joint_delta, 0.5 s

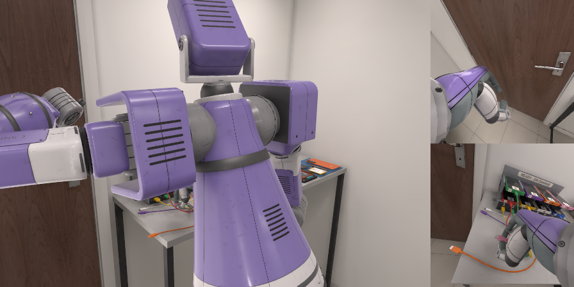R joints 13 22 -25 133 -1 -87 56, 379 -113 912, 6 24 -97, 95 -30 -1, 1, tips 18 35 105, 19 57 107, 7 45 62, -10 43 56. L joints 93 76 -68 140 54 -92 111, 420 262 1132, 24 -25 -94, -71 -71 0, 12, tips 18 -28 106, 18 -66 108, 6 -44 74, -10 -40 66. Torso joints 504. Base. Camera -469 435 1428, 74 -62 -27, -64 -77 1

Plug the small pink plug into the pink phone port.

R483494591552451394573499t501510496i502490495m500500500r500500500 L501500501501501499500501t500500501i500500499m500500500r500500500 B500500500
